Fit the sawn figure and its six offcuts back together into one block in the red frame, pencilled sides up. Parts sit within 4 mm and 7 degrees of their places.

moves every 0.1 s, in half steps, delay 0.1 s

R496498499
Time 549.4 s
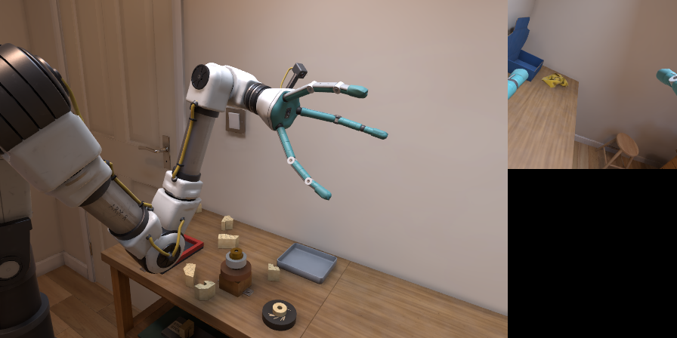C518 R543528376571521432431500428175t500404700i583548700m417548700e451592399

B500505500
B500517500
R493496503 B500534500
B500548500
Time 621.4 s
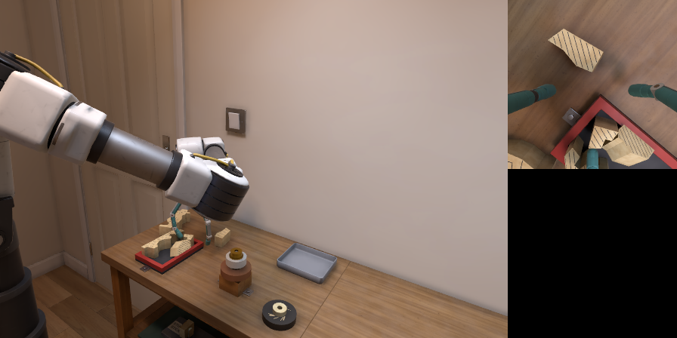C518 R461636486507599509460511409103t500442700i550529700m450529699e484558395

R500522503
R507512505
R511504505
R511500505
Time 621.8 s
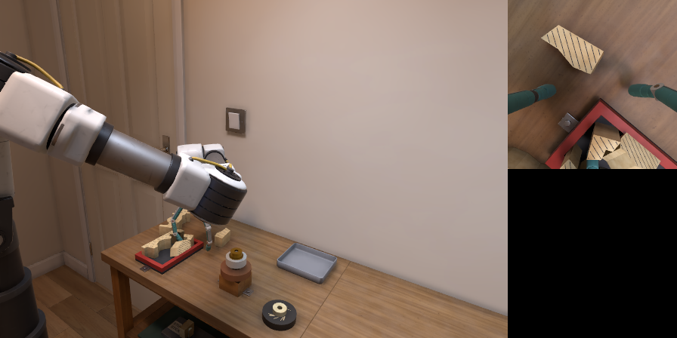C518 R461640486507599509460511409103t500442700i550529700m450529699e483560395

R511498505
R508498506
R507498505
R507498505
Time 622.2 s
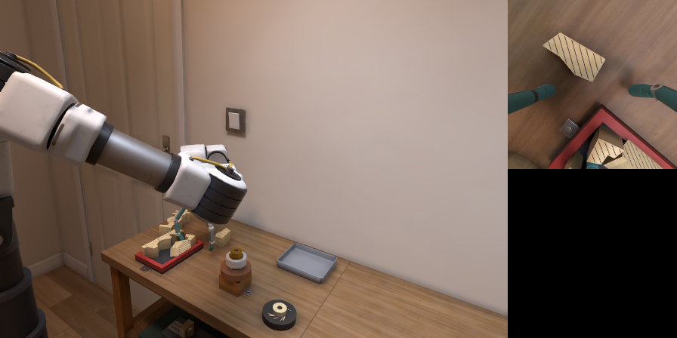C518 R463641487507599509460511409103t500442700i550529700m450529699e483560395

R508498503
R509496504
R509496504
R506496502
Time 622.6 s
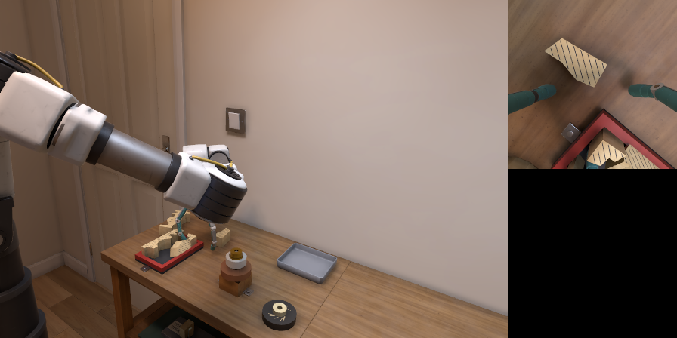C518 R465641488507599509460511409103t500442700i550529700m450529699e483560395

hold
R494496501
R490488500
R488474499
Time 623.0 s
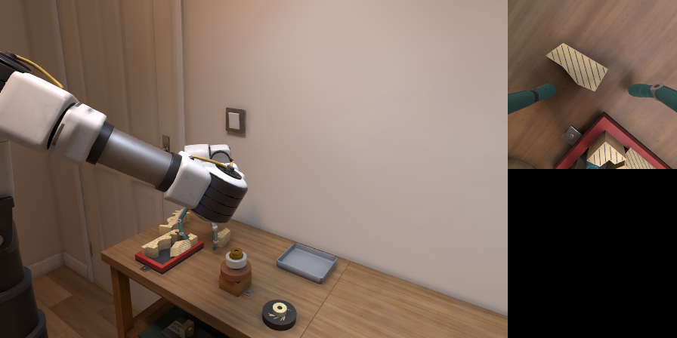C518 R466640488507599509460511409104t500442700i550529700m449529699e483559395

R487458498
R488446496
R484446488
R479456481
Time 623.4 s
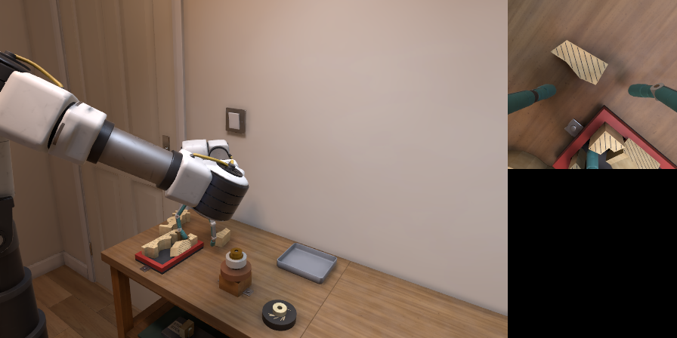C518 R464636488507599510460512409104t500442700i550529700m449529699e484558396

R470470466
R463484455
R461498448
R466508447
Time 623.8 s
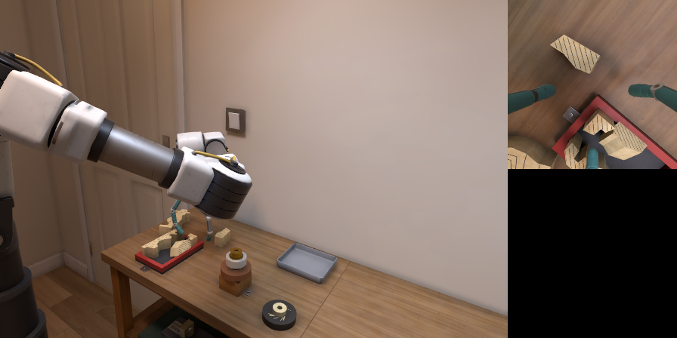C518 R460630483507599510460512409104t500442700i550529700m449529699e486556392

R472512456
R480512469
R487508481
hold
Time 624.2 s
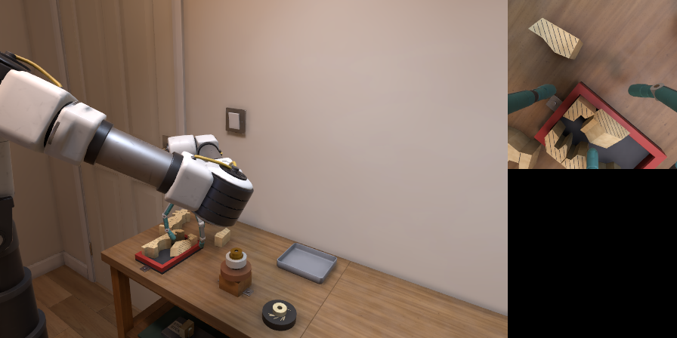C518 R457632477507599510460512409104t500442700i550529700m449529699e486557388

hold
hold
hold
R503506500498498499500
R507512497
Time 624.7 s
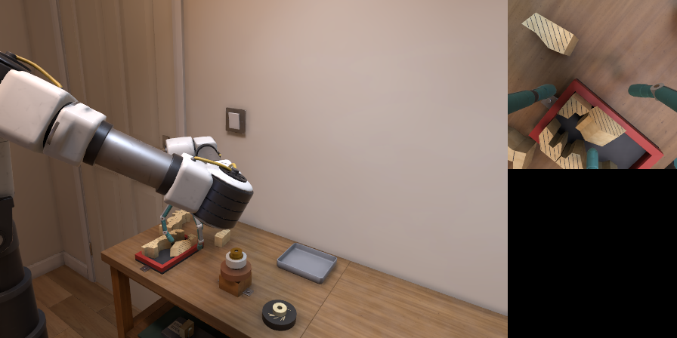C518 R456633475507599509460512409104t500442700i550529700m449529699e486558387

R507516497
R504516498
R494514501501500498500
R487514505
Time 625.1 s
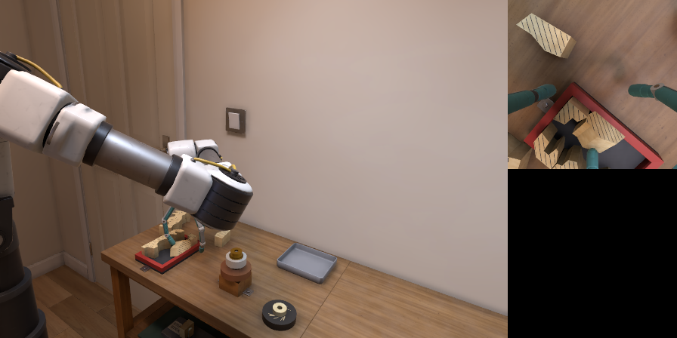C518 R457635475507599509461511408104t500442700i550529700m449529699e486558387

R483514507
R484514506m502500501
R487512505
R487508505
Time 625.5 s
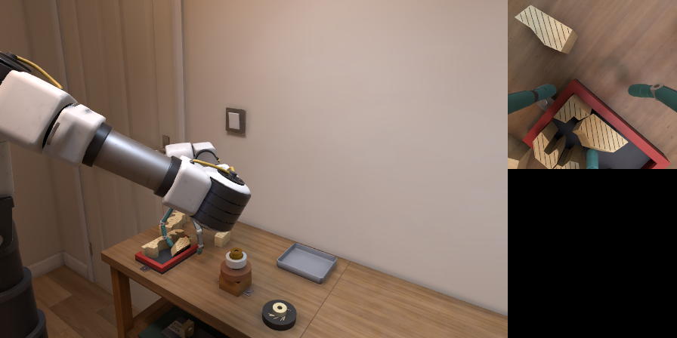C518 R455638476508599509461511409104t500442700i550529700m449530699e485560388

hold
hold
hold
hold
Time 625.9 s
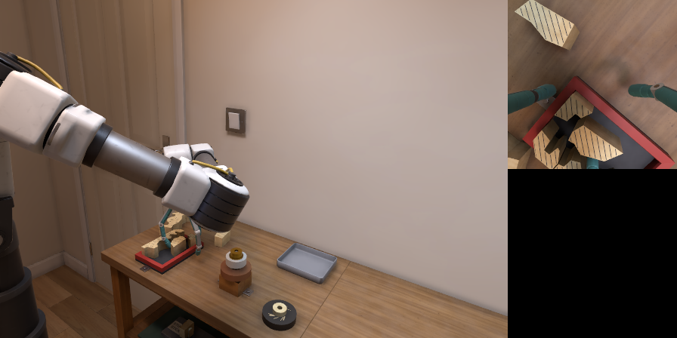C518 R454639477508599509461512409104t500442700i550529700m450530700e485560389

R498502503
R499508504
R505510506500502500500
R512508504
R518504495
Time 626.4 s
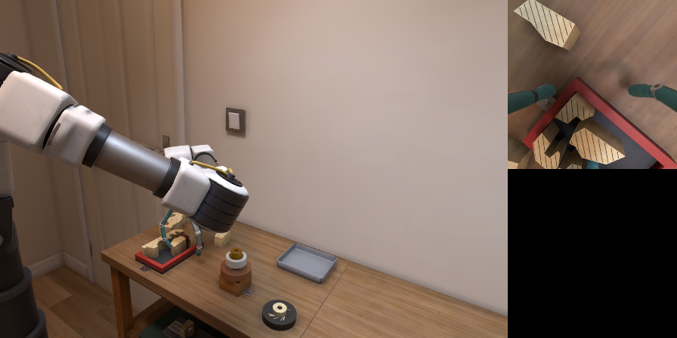C518 R455640477508599509461512409104t500442700i550529700m450530700e484561389

R517500490
R508498496
R500498507
R498498523
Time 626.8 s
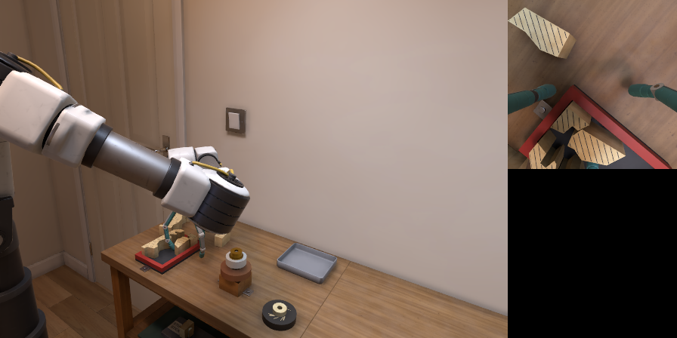C518 R457640476508599509460512409104t500442700i550529700m450530700e485560387

R502498531
R508498530
R507498525
R511498512
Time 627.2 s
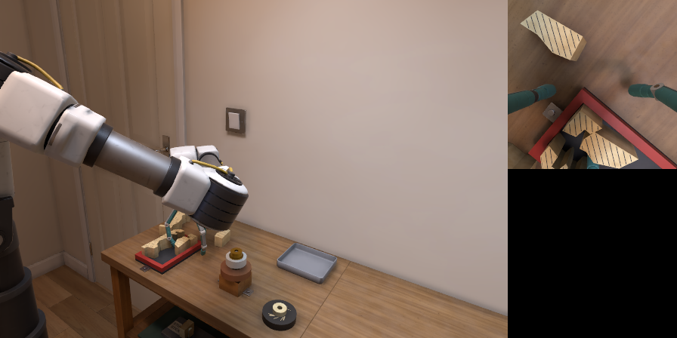C518 R458640480508599509461511409104t500442700i550529700m450530700e484561391

R512498504500500500500m499498500
R514498498m498496500
R512498494m498496500
R507498493m499497500
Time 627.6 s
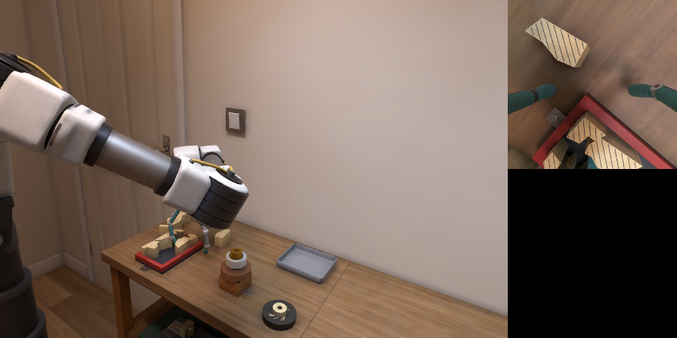C518 R460640481507599509461511409104t500442700i550529700m449530700e484560391

Rm500499500
R497498500m501501500
R492496504
hold
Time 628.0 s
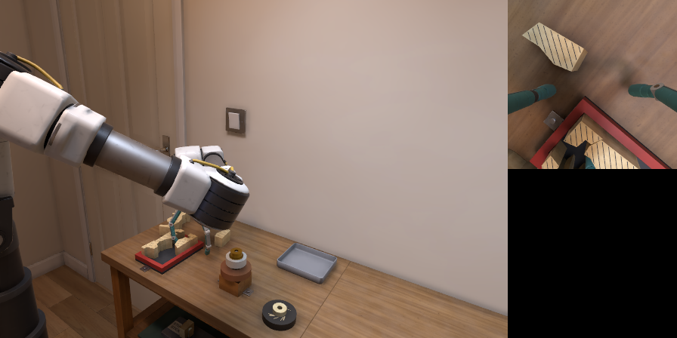C518 R461640481507599509461511409104t500442700i550529700m449529700e484560390

hold
hold
hold
R496496502
R496494502
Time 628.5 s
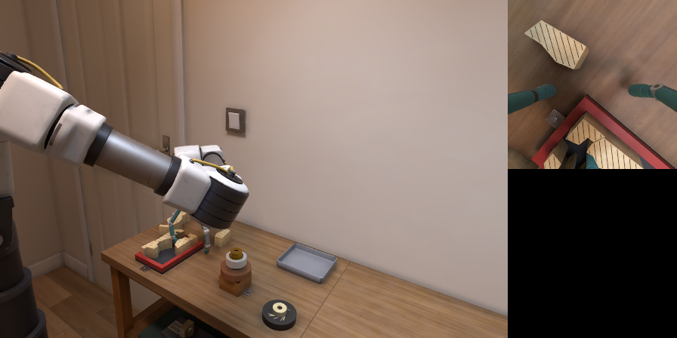C518 R460640481508599509461511409104t500442700i550529700m449529700e484560391

R495488504
R496480502
R496470502
R497462500
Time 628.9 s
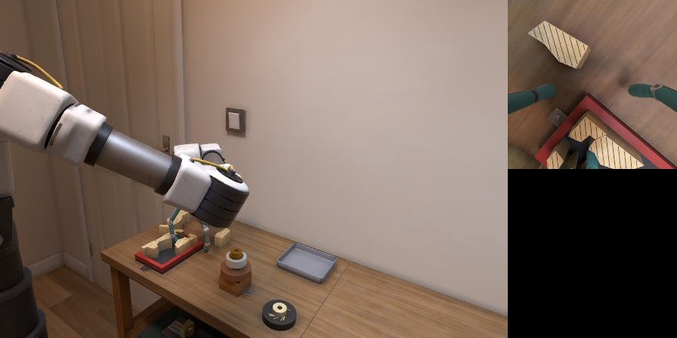C518 R460639482508599509461511409104t500442700i550529700m449529700e484560391

R497462500
R496464499
R490462500500496500500
R477460498499490502500
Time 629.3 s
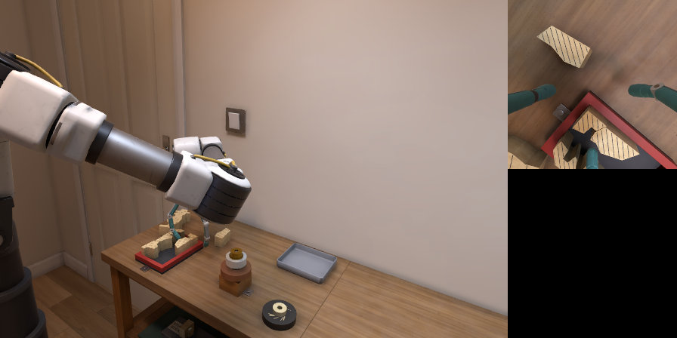C518 R460633482507599509461511409104t500442700i550529700m449529700e485558392

R445460498498478506500
R409468494496462509500
R374480494496448512500
R354490492495438514500
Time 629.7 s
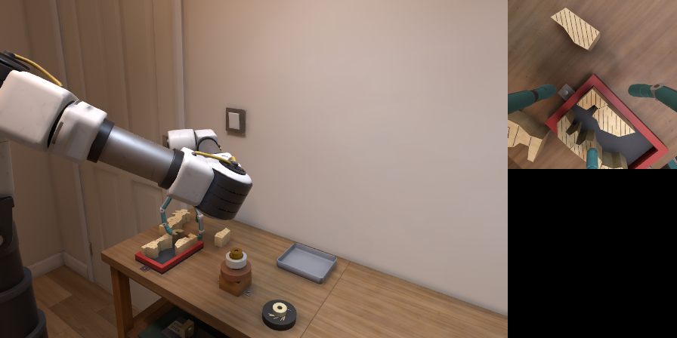C518 R449628481502600509475509404104t500442700i550529700m449529700e485557394

R349502492495438514500
R361510492498442513500
R394514494499456512500
R430514495500472507500
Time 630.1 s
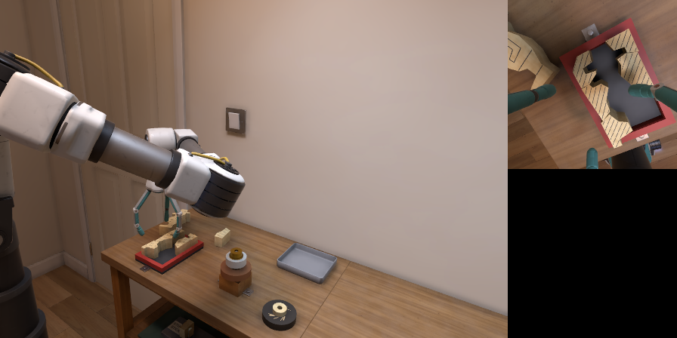C518 R430628480494600507502507400104t500442700i550529700m449529700e482559400

R463508496499484504500
hold
hold
hold
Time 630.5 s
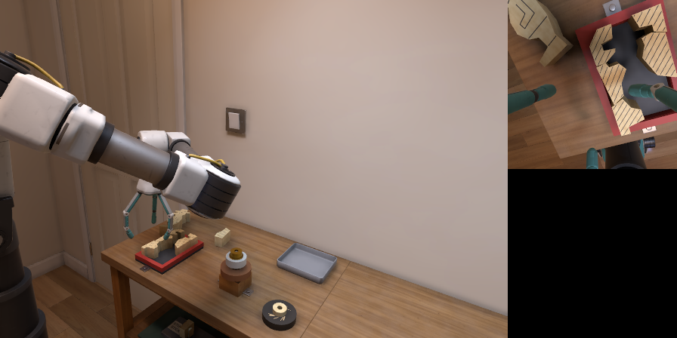C518 R423630479491599506512507401104t500442700i550529700m449529700e480561402

hold
R497508500
R496518499
R496532499
R496540499
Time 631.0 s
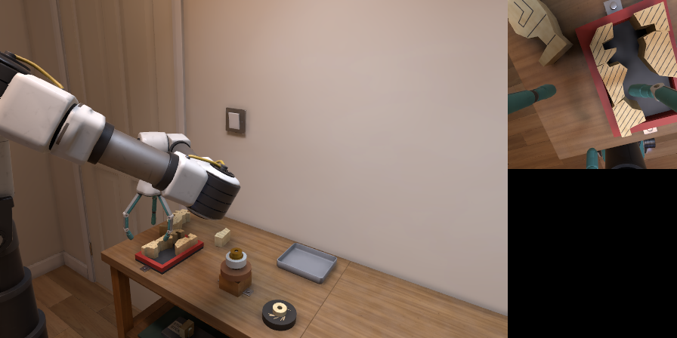C518 R423632479491599506512507401104t500442700i550529700m449529700e480561402

R497542498
R497540498
R496530499
R493520503
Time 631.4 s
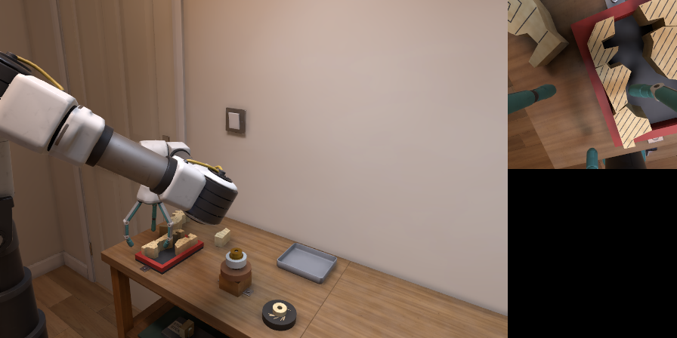C518 R423638479491599506512507401104t500442700i550529700m449529700e479564401

R490510503
R489504505
R489500505
R491498506
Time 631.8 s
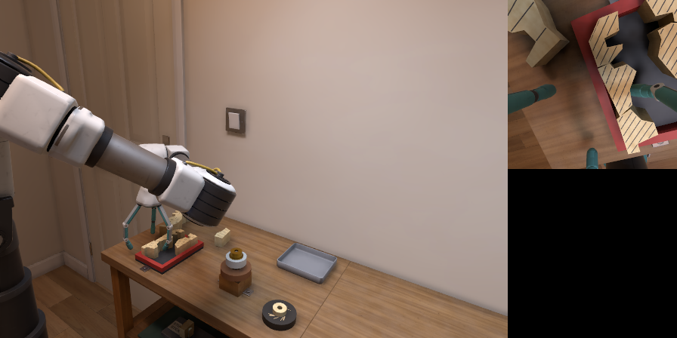C518 R422640479491599506512507401104t500442700i550529700m449529700e478565401

R492498504
R492498504
hold
hold
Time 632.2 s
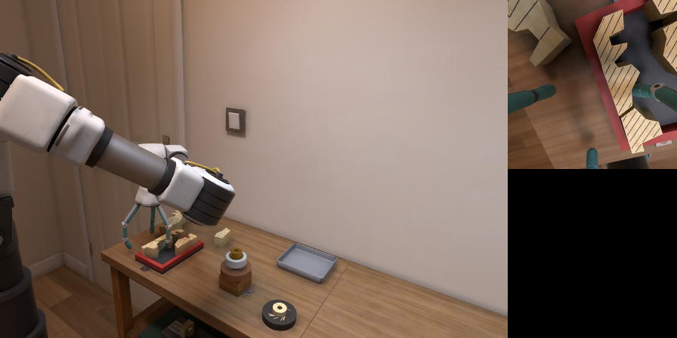C518 R421640480491599506512507401104t500442700i550529700m449529700e477565402

R498498499
R502498494
R506498485
R507498473
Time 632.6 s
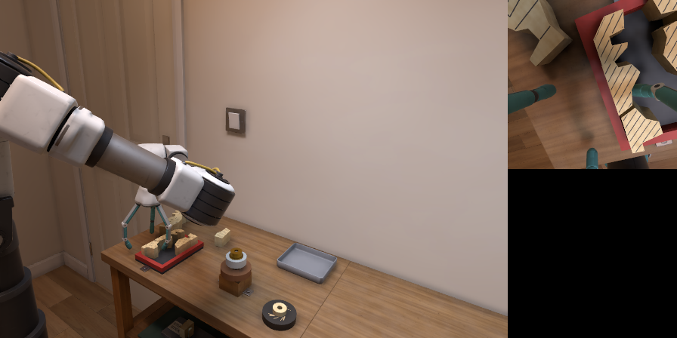C518 R421640480491599506512507401104t500442700i551529700m449529700e477565402

R505498462
R500498456
R495498455
R493498458
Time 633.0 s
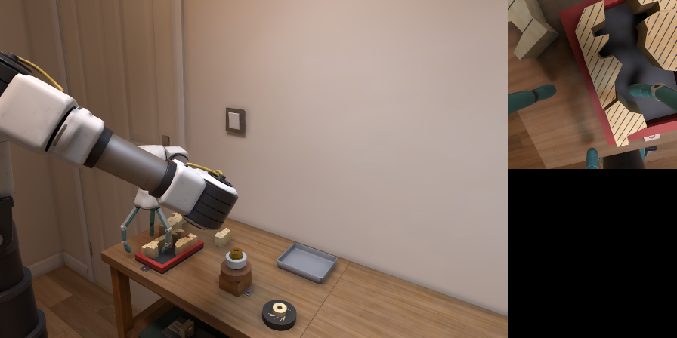C518 R422640475491599506512507401104t500442700i551529700m449529700e479565398

R490498469
R489498478
R488498489
R487498498
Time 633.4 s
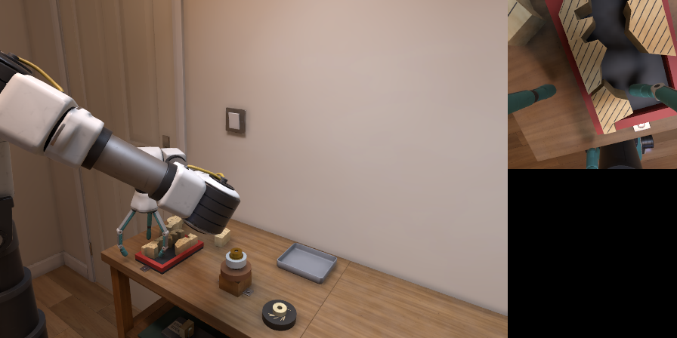C518 R421640470491599506512507401104t500442700i551529700m449529700e480565394

R489498502
R489498505
hold
R494498501
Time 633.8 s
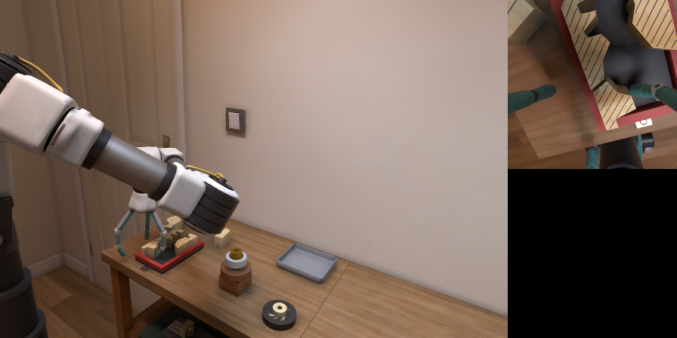C518 R420640470491599506512507401104t500442700i551529700m449529700e480565395

R498498499
R502496497
R505492496
R508486496
R507474497
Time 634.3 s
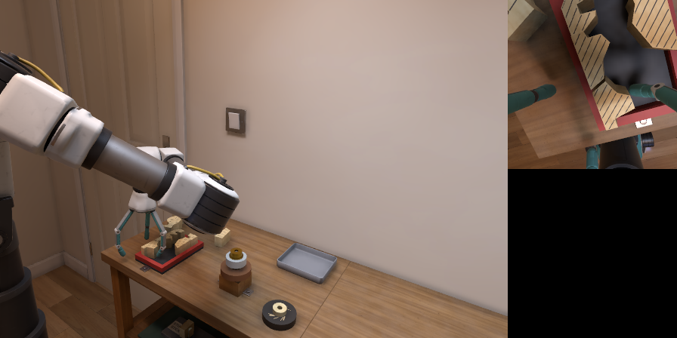C518 R420640470491599506512507401104t500442700i551529700m449529700e480565395

R504462498
R500452500
R499452502
R499460502
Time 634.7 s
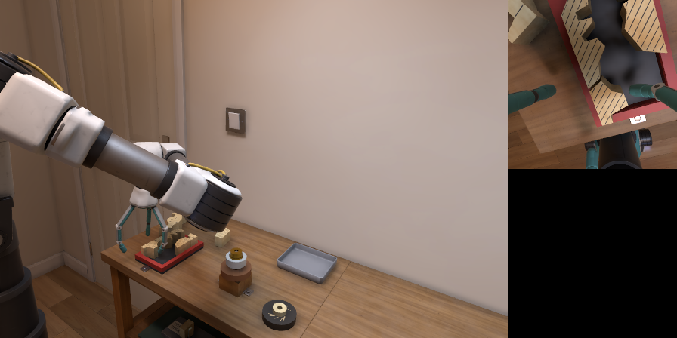C518 R421635469491599506512507401104t500442700i551529700m449529700e481563394

R498470499
R497480500
hold
R497494500
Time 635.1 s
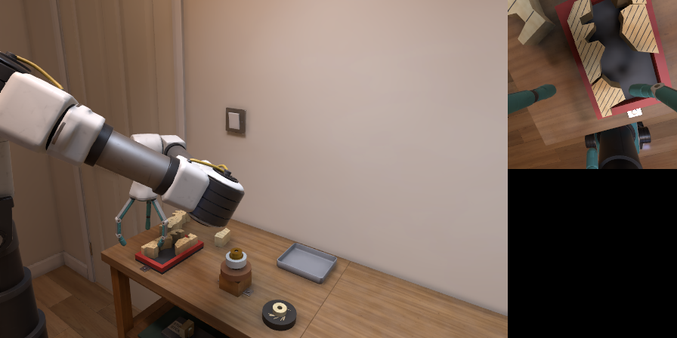C518 R422630469491599506512507401104t500442700i551529700m449529700e482561395

hold
hold
R514496498496502502500
R536492494492504504500
R570490491487506508500
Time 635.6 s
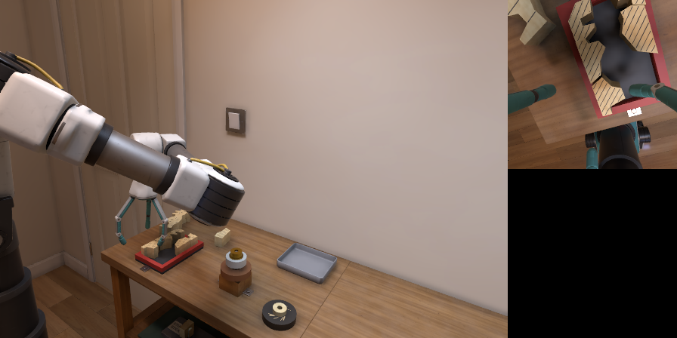C518 R422629469491599505511506401104t500442700i551529700m449529700e483561395

R595490486482508512500
R608496486479508512500
R607502487479508512500
R583508490483506510500
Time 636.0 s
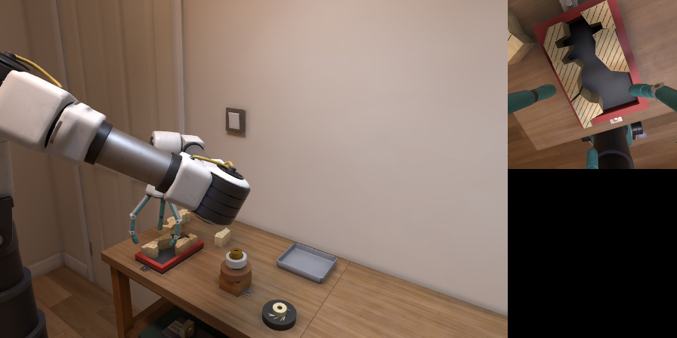C518 R434629467486599498508499400104t500442700i551529700m449529700e485558391

R557510492
hold
R512502496497502500500
R503500500
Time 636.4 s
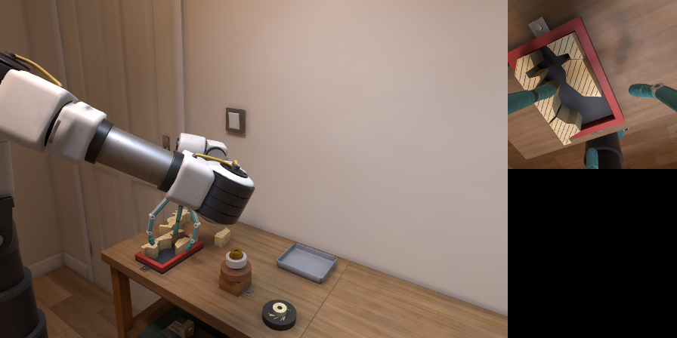C518 R444630466481598491506492400104t500442700i551529700m449529700e487556388

hold
hold
hold
R496510499
R494522501
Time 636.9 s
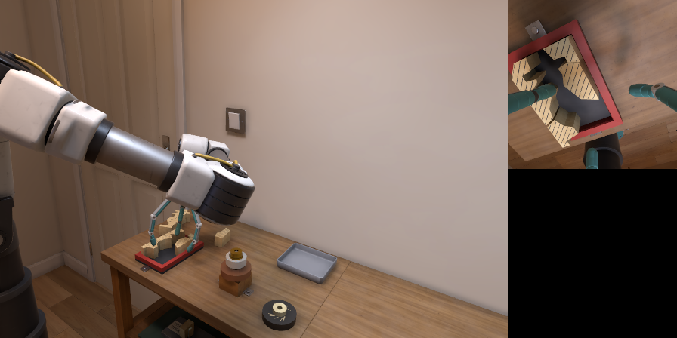C518 R445630465481598490505491401104t500442700i551529700m449529700e487556388

R493534500
R494540498
R492542497
R492540497
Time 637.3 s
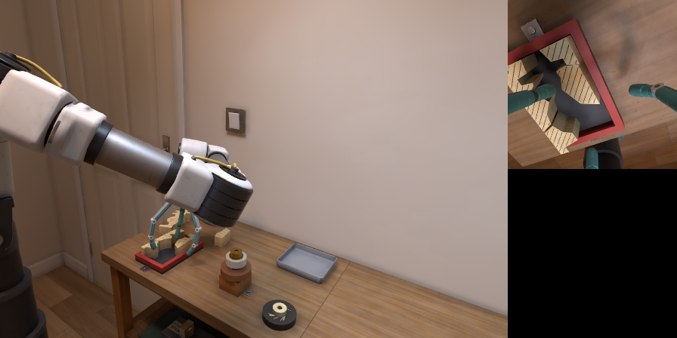C518 R445634465481598490505491401104t500442700i551529700m449529700e486558388

R490532497
R487520501
R486510502
R486504502
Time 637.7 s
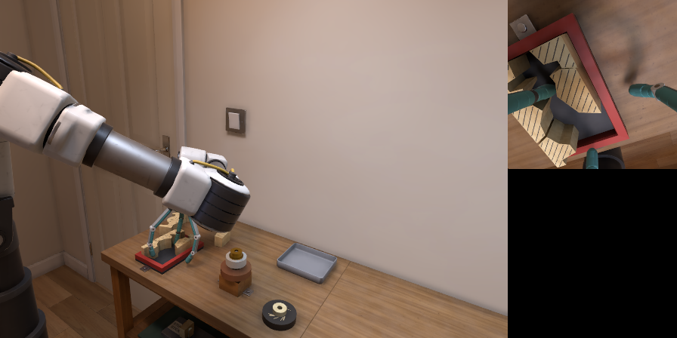C518 R444640465481598490505491401104t500442700i551529700m449529700e485560388

R489500502
R490500503
R492498501
hold
